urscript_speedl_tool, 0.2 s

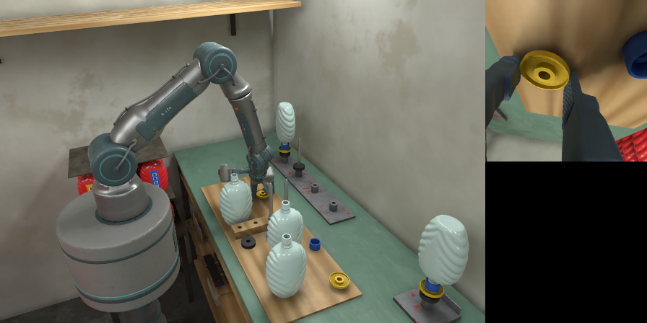R 13 838 1236, -8 90 42, -98 0 -19, 57. Base. Camera 867, -2 49 87, 100 5 0

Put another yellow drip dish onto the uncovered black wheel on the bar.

speedl(in_tool([-0.010, 0.001, -0.026, 0.00, 0.00, 0.00]), a=5)
rq_move(122)
set_base([0.000, 0.000, 0.00])
